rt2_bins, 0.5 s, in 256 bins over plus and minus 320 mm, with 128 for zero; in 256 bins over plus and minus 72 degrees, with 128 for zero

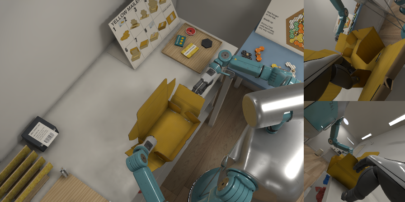R 426 -194 876, 10 69 -72, 12 71 69, 73, tips 15 3 124, 21 91 126, 4 91 125. L 491 164 850, 40 -15 -90, 12 99 -11, 0, tips 15 -41 123, 21 -52 126, 6 -53 124. Base. Camera 155 631 2365, 26 -39 -88, -82 -57 1

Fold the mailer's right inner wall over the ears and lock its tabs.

0 130 150 136 137 126 138 63 128 128 128 128 128 128 128 128 128 128 128 128 128 128 128 254 128 128 128 128 128 128 128 128 128 128 128 128
